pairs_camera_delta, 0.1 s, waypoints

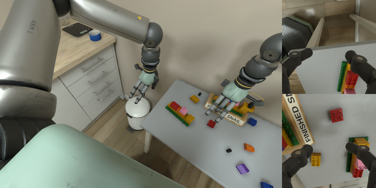R 380 55 575, -5 63 78, -72 52 -46, 53, tips 0 -36 145, 23 102 130, 0 35 146, -23 98 133. L 40 -20 652, 1 61 79, 76 -52 39, 53, tips 0 36 145, 23 -102 129, 0 -34 146, -23 -103 129. Base. Camera 624, 0 -61 -80

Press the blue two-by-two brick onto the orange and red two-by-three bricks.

R: position x=+57 y=+0 z=-11 rotation rx=-0.2 ry=+1.9 rz=+2.3 grip=+1 thumb thumb_x=+0 thumb_y=+0 thumb_z=-1 index index_x=+0 index_y=+0 index_z=+0 middle middle_x=+0 middle_y=+0 middle_z=+0 ring ring_x=+0 ring_y=+3 ring_z=-2 | L: position x=+0 y=+0 z=+0 rotation rx=+0.0 ry=+0.0 rz=+0.0 grip=+1 thumb thumb_x=+0 thumb_y=+1 thumb_z=+0 index index_x=+0 index_y=+1 index_z=+1 middle middle_x=+0 middle_y=-1 middle_z=+0 ring ring_x=+0 ring_y=+0 ring_z=+0 | base forward=+0 left=+0 turn_left=+0.0
